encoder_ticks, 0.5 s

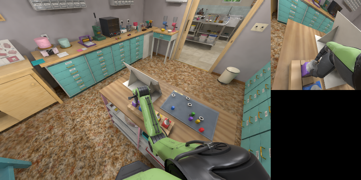R joints 19 1 103 -86 2, 570 -163 119, 0 0 -100, 100 -3 0, 19, tips 16 23 125, 15 69 125, 7 44 70, -11 42 62. Torso joints 793. Base. Head -17 46. Camera 127 -24 709, 66 -21 -72, -30 -95 0
2270,2060,3224,1068,2067,19,16,23,125,15,69,125,7,44,70,-11,42,62,793,0,0,2048,1852,2570

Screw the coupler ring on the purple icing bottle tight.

2270,2061,3224,1068,2068,10,-3,30,124,34,63,125,7,44,69,-11,42,62,793,0,0,2048,1852,2570
